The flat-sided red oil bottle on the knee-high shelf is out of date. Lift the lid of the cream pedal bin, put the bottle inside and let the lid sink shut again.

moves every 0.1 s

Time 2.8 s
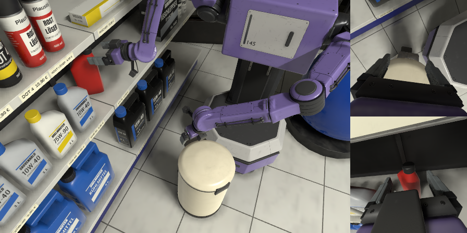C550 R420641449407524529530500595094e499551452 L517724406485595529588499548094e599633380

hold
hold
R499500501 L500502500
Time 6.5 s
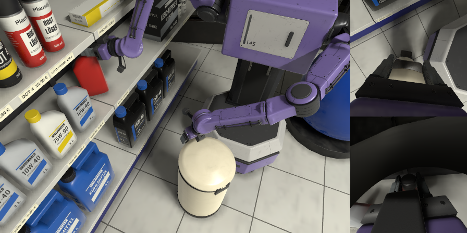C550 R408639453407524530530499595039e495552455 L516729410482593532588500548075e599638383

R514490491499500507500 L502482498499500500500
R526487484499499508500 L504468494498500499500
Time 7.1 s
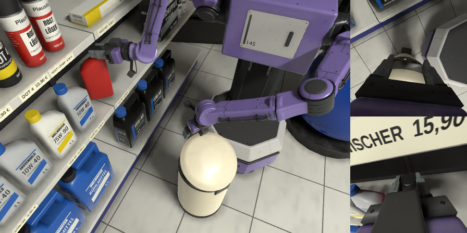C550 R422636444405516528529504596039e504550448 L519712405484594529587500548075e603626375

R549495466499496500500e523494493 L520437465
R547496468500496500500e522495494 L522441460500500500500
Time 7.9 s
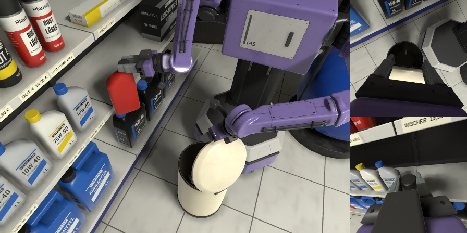C550 R450637425404519519520503598039e516549443 L534679377476586544588500547075e629612360

R531516481501496500500 L531479442519499510500
R528516484500497501500 L529485446516498509500
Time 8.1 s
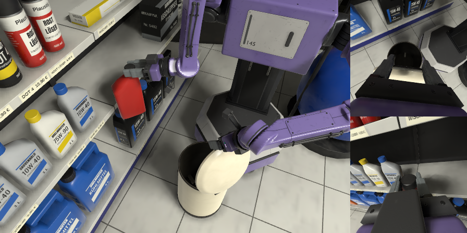C550 R455640422403519517518501598039e517550440 L539675368472579554589500546074e634614359

R523514487500497501500 L524491455512498507500
R515508493 L516495470507498504500
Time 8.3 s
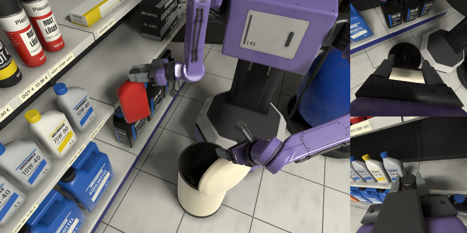C550 R459643419403519515516502599039e518553437 L544673360468573560588500547074e637616359

R508503497
hold
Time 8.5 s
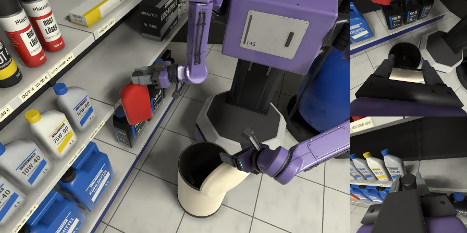C550 R461644418403520514515501599039e519553436 L546673356467571562588500547074e637616359

R501498500499500501500 L501499498500499501490
hold
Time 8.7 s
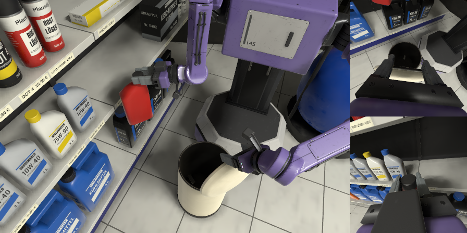C550 R461645418403520514515501599039e519554435 L546673356467571562588500547074e637616359

R501497500 L500499499
hold
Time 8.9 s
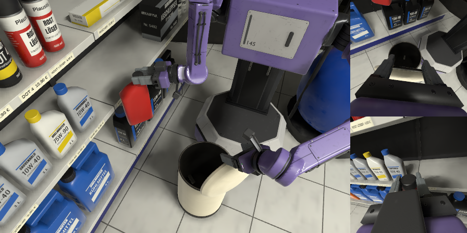C550 R461644418403520514515501599039e519553436 L546673356467571562588500547073e637616359

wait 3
R501496501499500502500
hold
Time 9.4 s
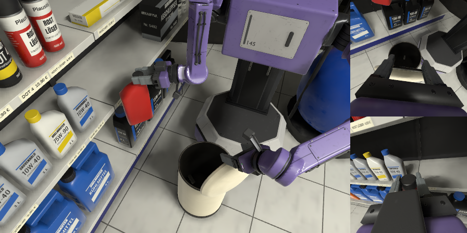C550 R461644418403519514515502599039e519553436 L546673356467571562588500547073e637616359

hold
hold
hold
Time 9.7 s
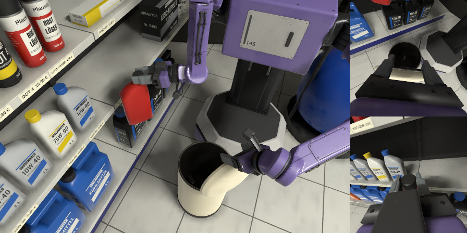C550 R461644418403519514515502599039e519553436 L546673356467571562588500547073e637616359

L500499500500499501521
hold
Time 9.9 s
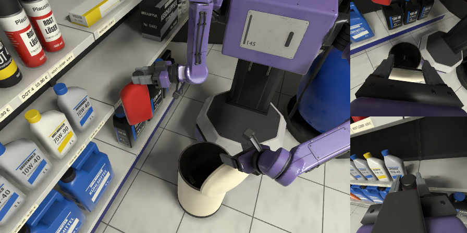C550 R461644418403519514515502599039e519553436 L546673356467571562588500547091e637616359

hold
L501500500500499500500
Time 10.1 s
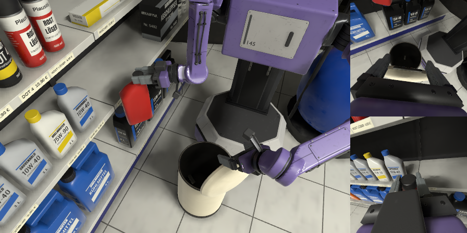C550 R461644418403519514515502599039e519553436 L546673356466571562588500548094e637616359

R504500498 L503495495
R509503496500499501500 L507486486501500500500
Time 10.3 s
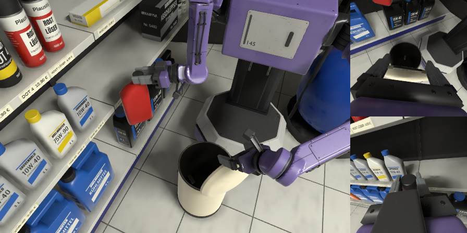C550 R461644418403519514515502599039e519553435 L546673355466571562588500548094e638616359

R519510490499498501500 L511474478501499501460
R531518483499496500500 L513463473500498502460
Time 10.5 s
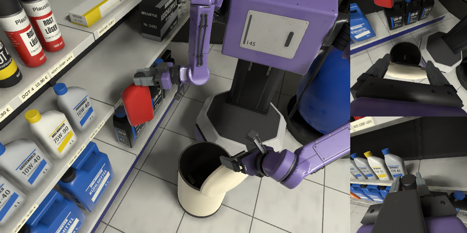C550 R463646417403519514514502599039e520555434 L547669352466570562588500548083e638615359

R542525476499495499500 L515466470497497503460
R548527474498496498500 L518483466494495503464
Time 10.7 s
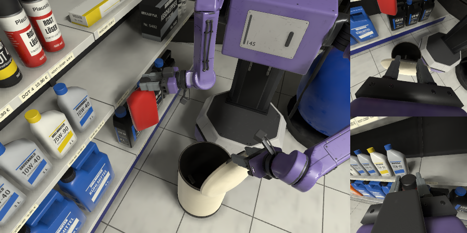C550 R469650414403520511512502599039e522558430 L550663347464570561587502550043e640612359

R548526473498496497500 L518508467492495502500
R547524475497497496500 L515531473492494502500
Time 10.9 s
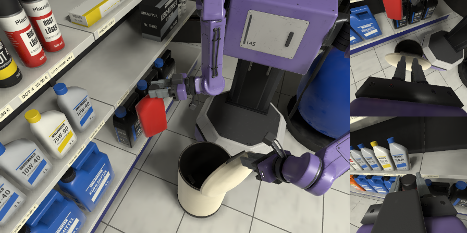C550 R477655409403522509509503600039e524561426 L553663342461572557585505552019e642611358

R546524475496497495500 L509538484494496502500
R547526474495498493500e499521484 L502531496
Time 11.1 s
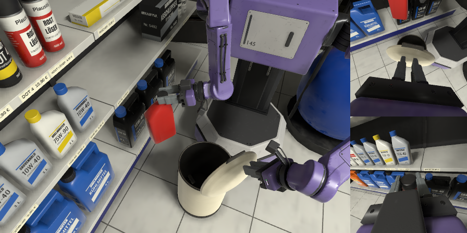C550 R485659405403525507508504600039e526565423 L555669338459574553584508554019e644614358

R547530474495499491500 L498517503
R546537474496500488500
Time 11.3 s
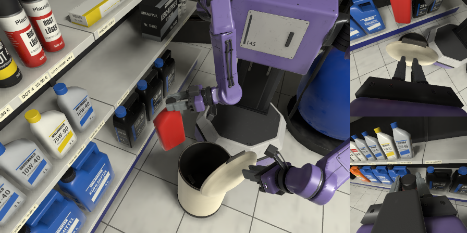C550 R493664401405530505507506600039e525569420 L554673338458574552583509555019e644615359

R541545477497500486500 L499502503
R535552480498500486500
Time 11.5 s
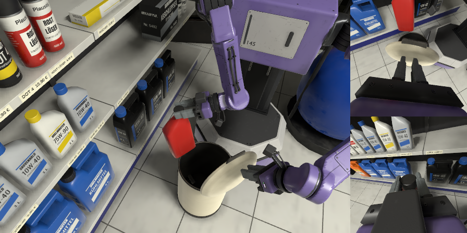C550 R500671396407537505508507599039e525574417 L554674339458574552583509555019e644616359

R529557484499500487500
R524561486500500488500
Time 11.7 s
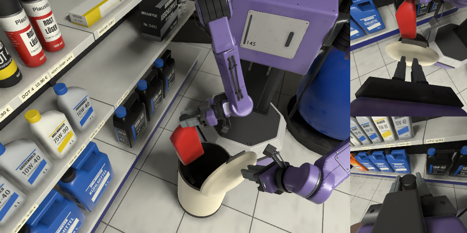C550 R505680394411544505509507599039e524581414 L554674339458574552583510555019e644616359

R522562488501500488500
R521563489501499487500
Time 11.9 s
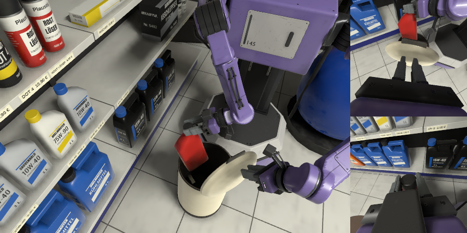C550 R509691391413550505510506599038e524589411 L554674339458574552583510555019e644616359

R521563490501498487500
R520563490501498486500
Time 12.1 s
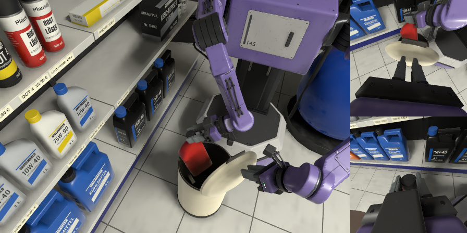C550 R512701390417556505509504599039e523597409 L554674339458574552583509555019e644616359

R519563490501498486500
R516564491501498486500
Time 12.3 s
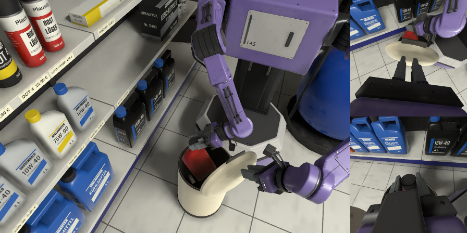C550 R515712388421562506509502600039e523605409 L554674339458574552583510555019e644616359

R512565492501497486500
R507565493500497485500
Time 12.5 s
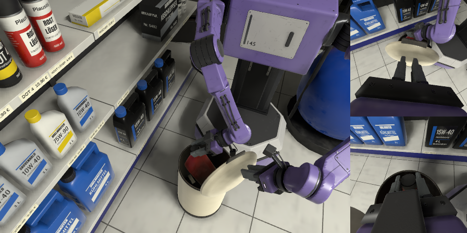C550 R517723387426567506508501600039e522614409 L554674339458574552583509555019e644616359

R503566493500497484500
R501566494500498484500
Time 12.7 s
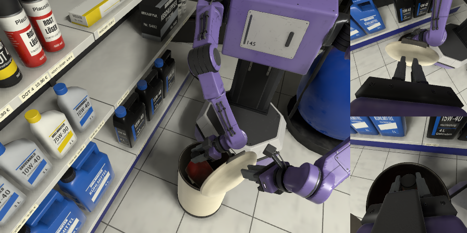C550 R518734386432573505507500600039e521622410 L554674339458574552583510555019e644616359

R499562495500498484500
R498555497500498486500
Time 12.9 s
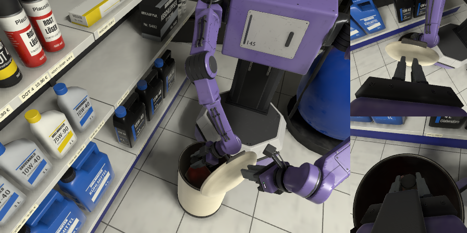C550 R518745385438578505506498600039e519631412 L554674339458574552583509555019e644616359

R497546498500498488500
R497538499499498490500
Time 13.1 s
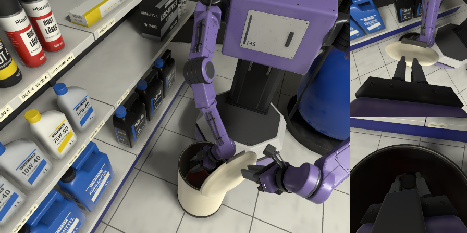C550 R518754385444582505505498600038e519637415 L554674339458574552583509555019e644616359

R497529499499498492500
R498521499499498494500
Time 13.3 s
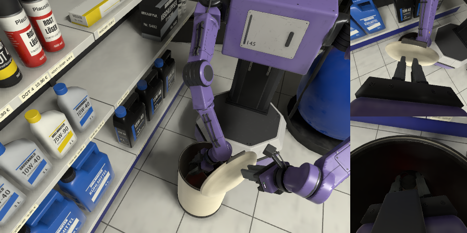C550 R517760385447585504504497600039e518642417 L554674339458574552583509555019e644616359

R499512499499499495500
R499505499
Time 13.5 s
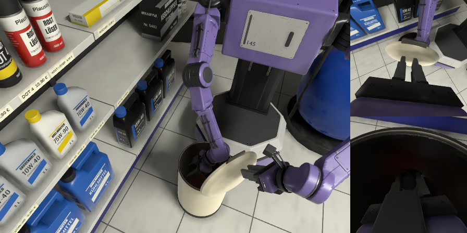C550 R517763384449586504503498600039e518644419 L554674339458574552583509555019e644616359

hold
hold
